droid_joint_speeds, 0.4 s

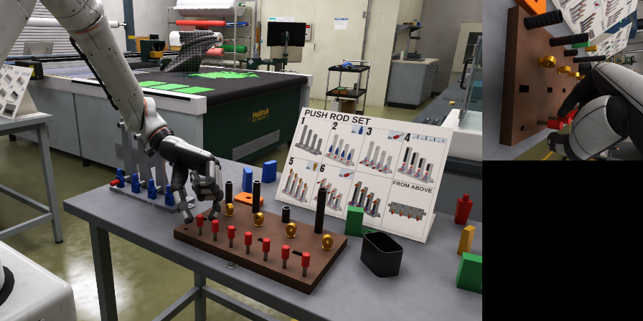R joints -18 36 106 148 -81 -72, 548 -37 51, -46 -46 -76, 71 -71 0, 17, tips 22 40 176, 22 95 178, 9 62 105, -14 57 94, -30 56 85. Torso joints 575. Base. Camera -53 -539 462, 79 51 -33, 55 -83 2

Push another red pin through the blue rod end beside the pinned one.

[0.00, 0.02, 0.00, -0.01, 0.01, 0.01, 0.93, 0.000, 0.008, 0.000, 0.001, -0.012, 0.000, 0.000, 0.000, 0.000, 0.000, 0.000, 0.000, 0.000, 0.000, 0.000, 0.000, 0.000, 0.000, 0.000]
